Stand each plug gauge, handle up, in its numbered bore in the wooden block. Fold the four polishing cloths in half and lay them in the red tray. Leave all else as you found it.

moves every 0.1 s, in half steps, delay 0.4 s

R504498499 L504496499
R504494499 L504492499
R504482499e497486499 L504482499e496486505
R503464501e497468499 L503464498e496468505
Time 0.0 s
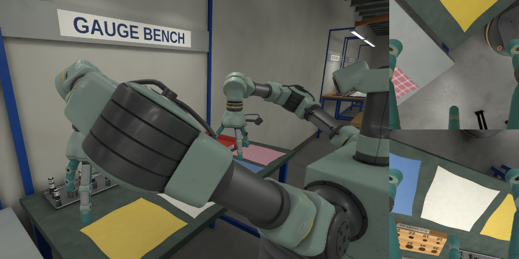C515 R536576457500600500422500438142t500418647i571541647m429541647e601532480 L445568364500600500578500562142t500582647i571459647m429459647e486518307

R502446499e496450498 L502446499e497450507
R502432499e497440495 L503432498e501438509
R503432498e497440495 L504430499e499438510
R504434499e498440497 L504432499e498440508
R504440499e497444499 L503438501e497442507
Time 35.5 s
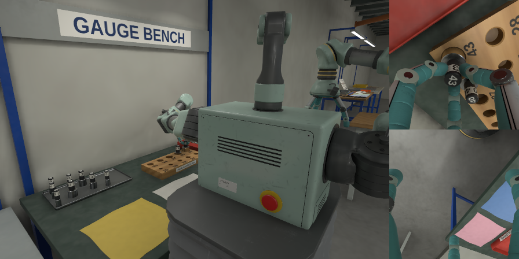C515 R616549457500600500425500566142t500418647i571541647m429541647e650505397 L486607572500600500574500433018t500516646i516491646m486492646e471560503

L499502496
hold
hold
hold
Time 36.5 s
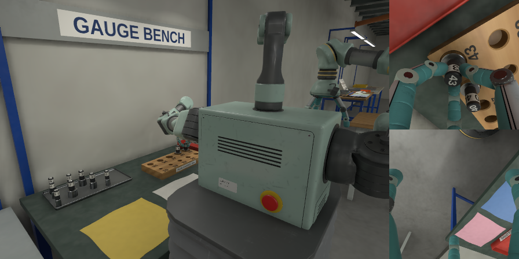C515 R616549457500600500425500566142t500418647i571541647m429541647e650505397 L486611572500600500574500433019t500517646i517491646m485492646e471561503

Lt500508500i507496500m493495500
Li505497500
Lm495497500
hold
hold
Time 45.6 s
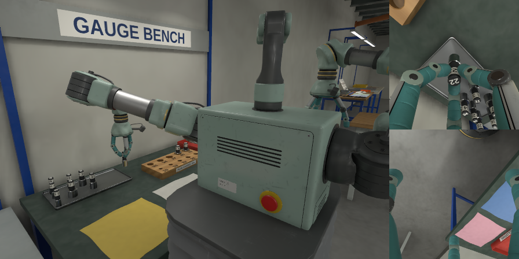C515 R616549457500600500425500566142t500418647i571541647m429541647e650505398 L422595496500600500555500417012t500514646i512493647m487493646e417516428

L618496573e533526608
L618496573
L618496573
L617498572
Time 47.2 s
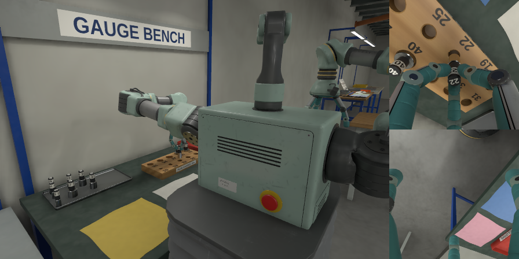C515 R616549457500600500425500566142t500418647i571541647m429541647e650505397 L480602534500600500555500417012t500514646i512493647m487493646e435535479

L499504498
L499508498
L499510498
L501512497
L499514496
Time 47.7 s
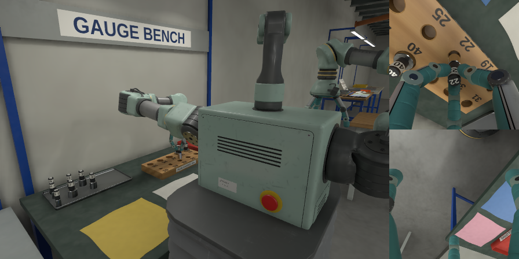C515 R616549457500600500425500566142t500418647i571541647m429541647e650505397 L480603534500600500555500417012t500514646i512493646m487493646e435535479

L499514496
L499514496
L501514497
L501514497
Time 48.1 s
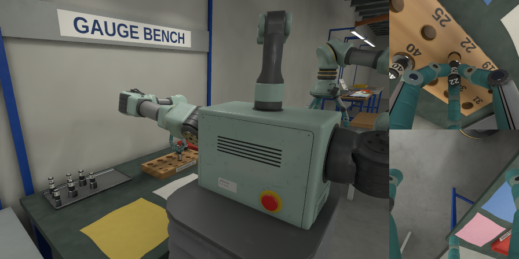C515 R616549457500600500425500566142t500418647i571541647m429541647e650505397 L480605534500600500555500417012t500514646i512493646m487493646e435536480

L501514497
L499514496
L501512497
L501508497
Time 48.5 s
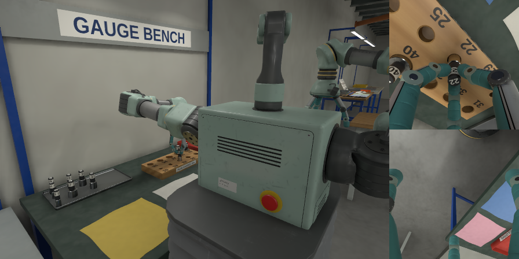C515 R616549457500600500425500566142t500418647i571541647m429541647e650505397 L480607534500600500555500417012t500514646i512493647m487493646e436536480

L501504497
hold
hold
Lt500491495i488507493m511507493
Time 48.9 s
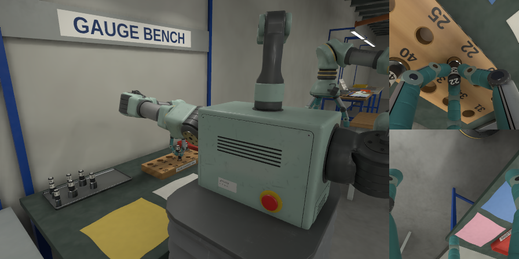C515 R616549457500600500425500566142t500418647i571541647m429541647e650505397 L480610534500600500555500417012t500514646i512493647m487493646e436537480

Lt500497499i496503498m504502498
Lt500501500i501500500m499500500
Lt500502500i502499500m499499500
Lt500503500i503498500m498498500
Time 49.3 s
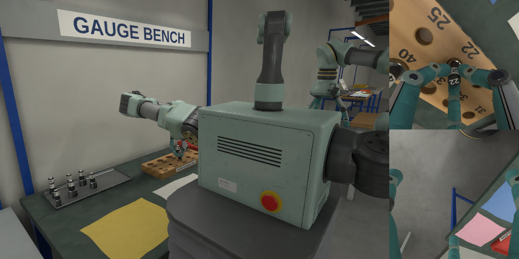C515 R616549457500600500425500566142t500418647i571541647m429541647e650505397 L480611534500600500555500417012t500514646i512493646m487493646e436537481

Lt500504500i504498500m497498500
L498498497t500508500i508496500m492495500
Lm494496500
Lm496498500
hold
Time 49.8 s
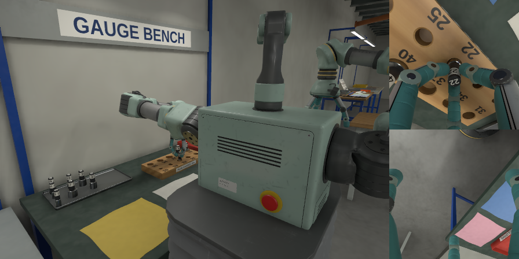C515 R616549457500600500425500566142t500418647i571541647m429541647e650505397 L480612534500600500555500417018t500517646i514492647m485491646e436537481

hold
hold
L501488497t500502500i501499500m499499500
L501478497
L501456497i501499500
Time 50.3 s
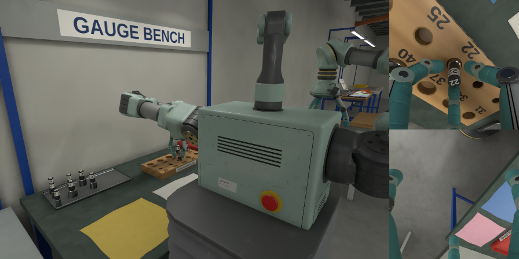C515 R616549457500600500425500566142t500418647i571541647m429541647e650505397 L480612534500600500555500417033t500524646i521488647m479488646e436537480

L497438495
L484420487e491478487
L466416474e479462468
L434434455
L407460439
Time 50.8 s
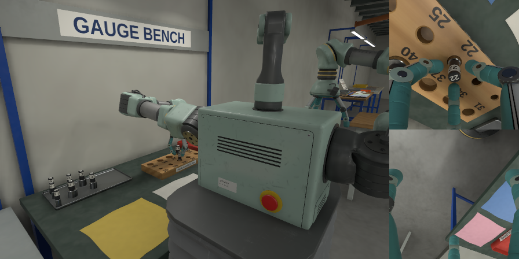C515 R616549457500600500425500566142t500418647i571541647m429541647e650505397 L480608534500600500555500417036t500526646i523487647m478487646e436537480

L387482426
L379492422e458440403
L378496420
L381498421
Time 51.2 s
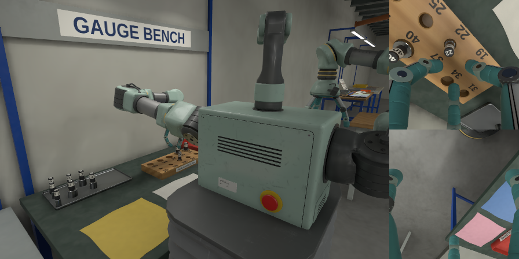C515 R616549457500600500425500566142t500418647i571541647m429541647e650505397 L474597530500600501555500417036t500526646i523487647m478487646e433530475

L379498422
L378498420e471486404
L378498420e472498406
L378498420e474504407
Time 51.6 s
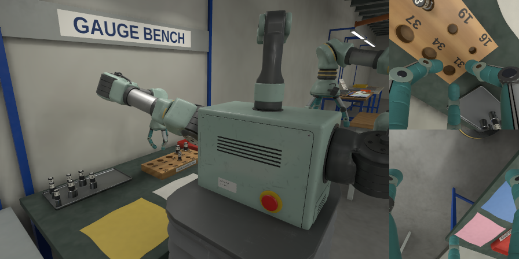C515 R616549457500600500425500566142t500418647i571541647m429541647e650505397 L455595519500600501555500417036t500526646i523487647m478487646e425518459

L378498420e479508413
L379498422e483510416
L381498421e484518422
L381496421
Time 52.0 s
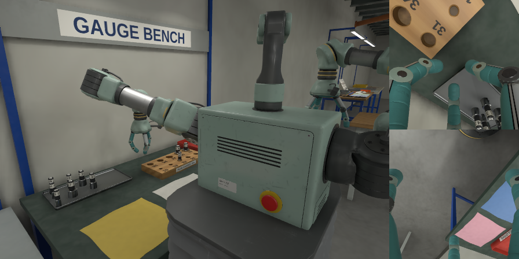C515 R616549457500600500425500566142t500418647i571541647m429541647e650505397 L435596506501600501555500417036t500526646i523487647m478487646e420515442

L378496420
L379498422
L387504426e491532451
L398512433e491538461
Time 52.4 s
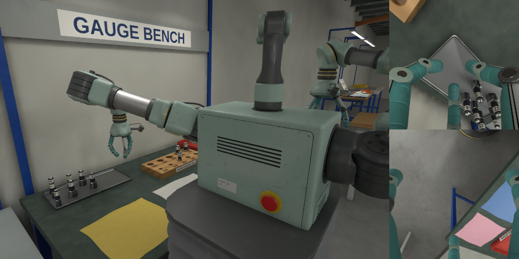C515 R616549457500600500425500566142t500418647i571541647m429541647e650505398 L416596494501600500555500417036t500526646i523487647m478487646e417516428

L425530449
L451544465
L476548482
L490538492
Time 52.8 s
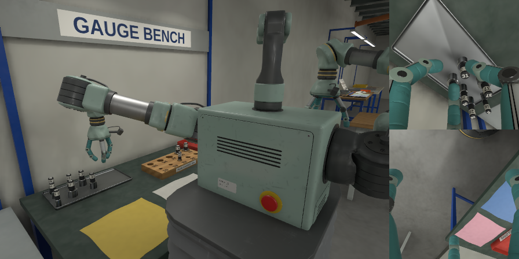C515 R616549457500600500425500566142t500418647i571541647m429541647e650505398 L397596482501600500555500417036t500526646i523487647m478487646e415519417

hold
hold
L501500497
hold
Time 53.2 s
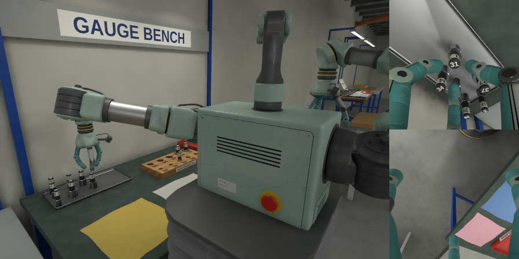C515 R616549457500600500425500566142t500418647i571541647m429541647e650505398 L388603477501600500555500417036t500526646i523487647m478487646e414526413

hold
L501506497
L502514496
L504528495
L504536495
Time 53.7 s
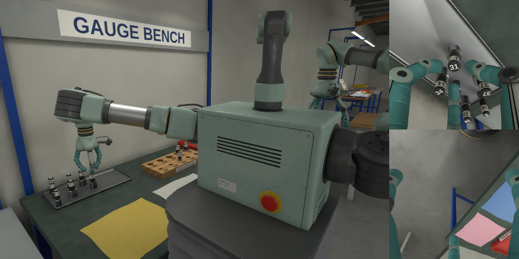C515 R616549457500600500425500566142t500418647i571541647m429541647e650505398 L388605477500600500555500417036t500526646i523487647m478487646e413528413

L503536498
L502530499
L501518497e497522502
hold
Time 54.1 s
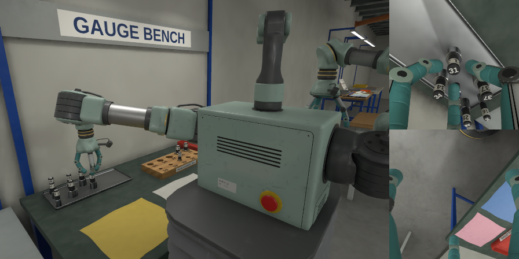C515 R616549457500600500425500566142t500418647i571541647m429541647e650505398 L388608476500600500555500417036t500526646i523487647m478487646e413529413

hold
hold
hold
Lt500496500i495503500m503502500
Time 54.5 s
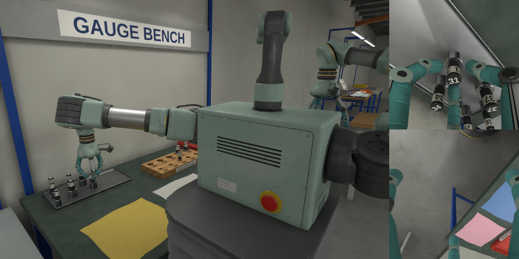C515 R616549457500600500425500566142t500418647i571541647m429541647e650505398 L389613477500600500555500417036t500526646i523487647m478487646e413532414

hold
Lt500496501i495503500m503502501
Lt500496500i495503499m504502500
Lt500495500i495503500m504502500
Lt500495500i495503500m505503500
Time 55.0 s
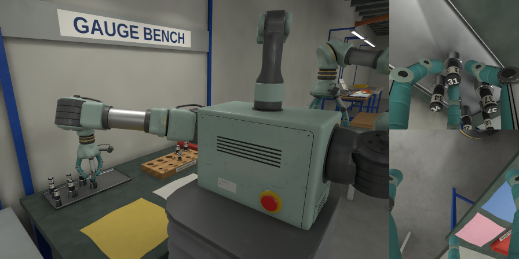C515 R616549457500600500425500566142t500418647i571541647m429541647e650505398 L389613476500600500555500417033t500524646i521488647m479487646e413534413

Lt500495500i496502500m504503500
Lt500495500i500500499m504503500
Lt500497500m501500500
Lt500495497i491505496m508504496
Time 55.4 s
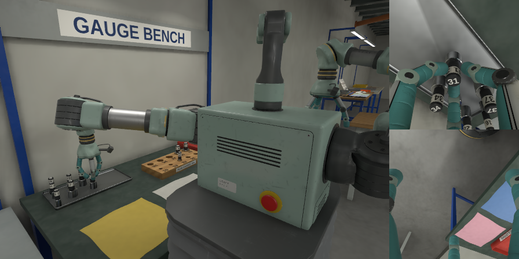C515 R616549457500600500425500566142t500418647i571541647m429541647e650505398 L389613476500600500555500417023t500520647i516491647m482489647e413534413

Lt500491494i484509492m513508492
Lt500490494i484509492m514509491
Lt500490495m514508492
Li486507493
hold
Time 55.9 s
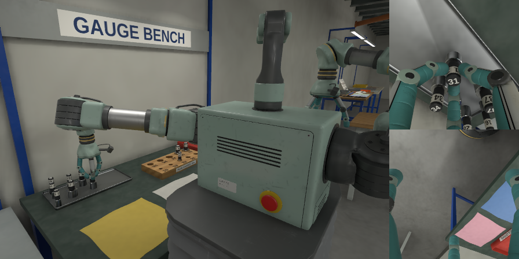C515 R616549457500600500425500566142t500418647i571541647m429541647e650505398 L389613476500600500555500417017t500515647i514492646m485491647e413534413

Li485507492
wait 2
L501488497
L501476497
L501454497
L502434499
L508414504
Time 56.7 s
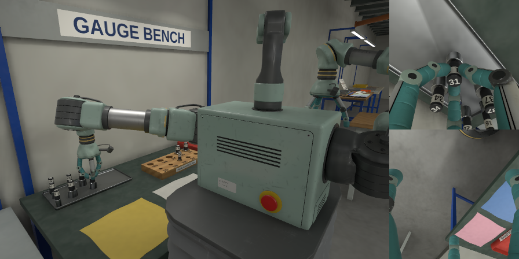C515 R616549457500600500425500566142t500418647i571541647m429541647e650505398 L389613476500600500555500417015t500515646i513493646m486492646e413534413

L522408515t500488494i483508491m517509491
L549426537t500486493i481509489m518510489e510448527
L575452559m519510489e508462545
L594476577500502500500e506476563
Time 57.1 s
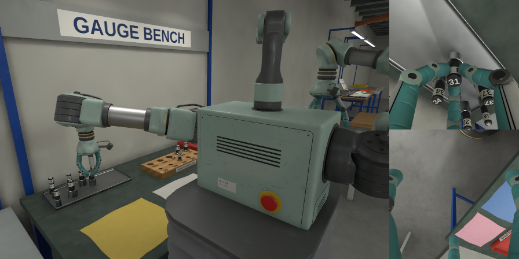C515 R616549457500600500425500566142t500418647i571541647m429541647e650505398 L389608477500600500555500417015t500515646i513493646m486492646e413530413

L604488585
L608494587
L608496587
L609496586e516490593
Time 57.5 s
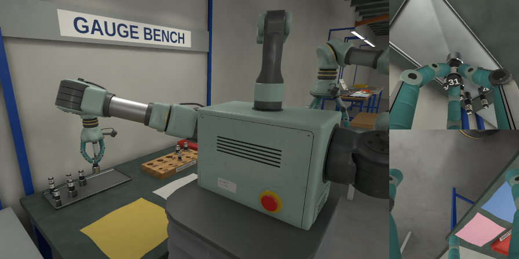C515 R616549457500600500425500566142t500418647i571541647m429541647e650505398 L395596481500600500555500417014t500515646i513493646m486492646e415521416

L608496587e518498596
L608496587e520504599
L608496587e524508602
L602498582e526514598
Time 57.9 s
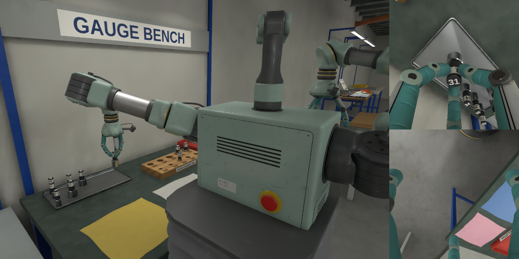C515 R616549457500600500425500566142t500418647i571541647m429541647e650505398 L411595496500600500555500416014t500515646i513493646m486492646e416517428

L593504573
L572518555
L552532540
L529536522
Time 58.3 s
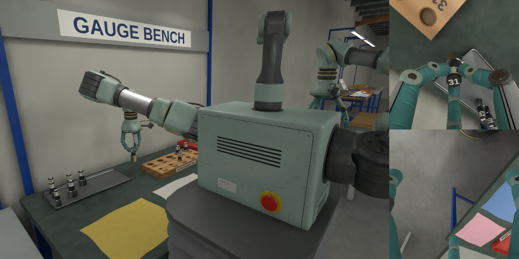C515 R616549457500600500425500566142t500418647i571541647m429541647e650505397 L428595510500600500555500416014t500515646i513493646m486492646e420516443

L513530508
L503518501
hold
hold
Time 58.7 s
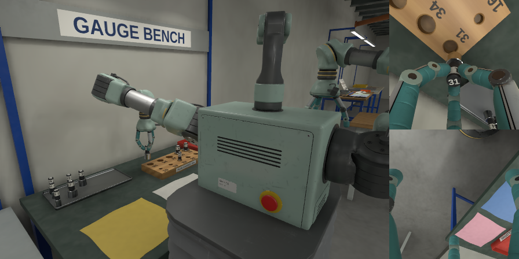C515 R616549457500600500425500566142t500418647i571541647m429541647e650505397 L441597520500600500555500416014t500515646i513493646m486492646e423519455

hold
hold
L501500497
L501502497
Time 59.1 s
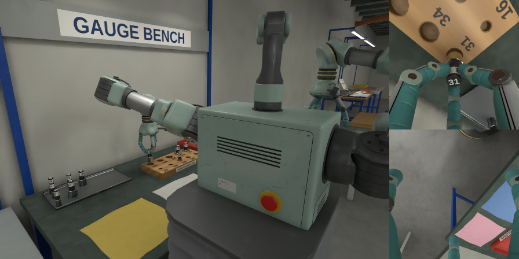C515 R616549457500600500425500566142t500418647i571541647m429541647e650505397 L443603523500600500555500416014t500515646i513493646m486492646e424521458

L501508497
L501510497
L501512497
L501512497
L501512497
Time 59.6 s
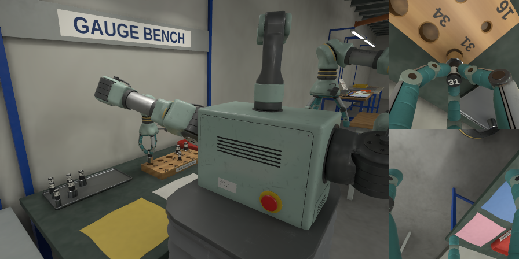C515 R616549457500600500425500566142t500418647i571541647m429541647e650505397 L443603523500600500555500416014t500515646i513493646m486492646e424522458

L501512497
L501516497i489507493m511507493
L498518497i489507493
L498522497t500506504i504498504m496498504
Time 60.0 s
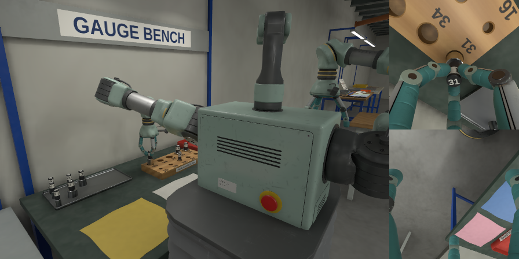C515 R616549457500600500425500566142t500418647i571541647m429541647e650505397 L443606523500600500555500416014t500515646i512493646m486491646e424522459

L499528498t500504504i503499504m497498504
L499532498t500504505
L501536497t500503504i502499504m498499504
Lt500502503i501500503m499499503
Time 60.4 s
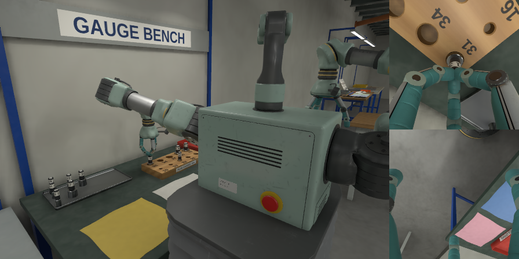C515 R616549457500600500425500566142t500418647i571541647m429541647e650505397 L443607523500600501555501416000t500507642i505497642m494496642e424523459

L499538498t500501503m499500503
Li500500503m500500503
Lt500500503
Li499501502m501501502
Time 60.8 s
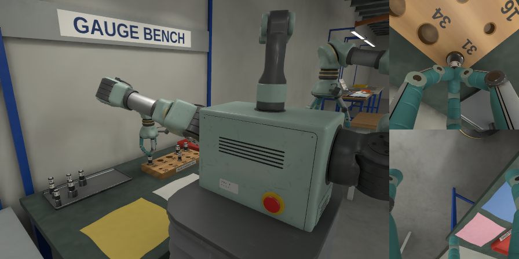C515 R617549456500600500425500566142t500418647i571541647m429541647e650505398 L443606523500600502555501417000t500507643i505497644m493496643e424523459

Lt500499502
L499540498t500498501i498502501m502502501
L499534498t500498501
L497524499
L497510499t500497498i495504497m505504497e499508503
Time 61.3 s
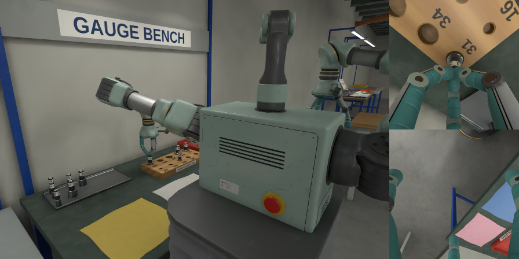C515 R617549456500600500425500566142t500418647i571541647m429541647e650505398 L443606523500600502555501417000t500506645i505496646m494496645e424523459

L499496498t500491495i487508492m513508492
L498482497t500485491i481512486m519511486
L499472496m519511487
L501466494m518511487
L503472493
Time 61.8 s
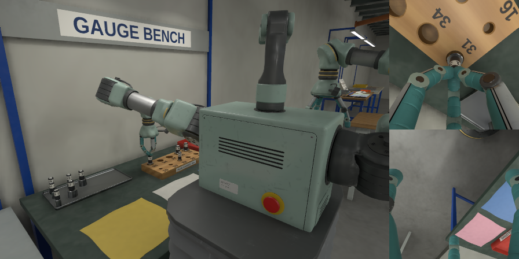C515 R616549457500600500425500566142t500418647i571541647m429541647e650505398 L443605523500600501555501416000t500506646i506496646m494496646e424523459

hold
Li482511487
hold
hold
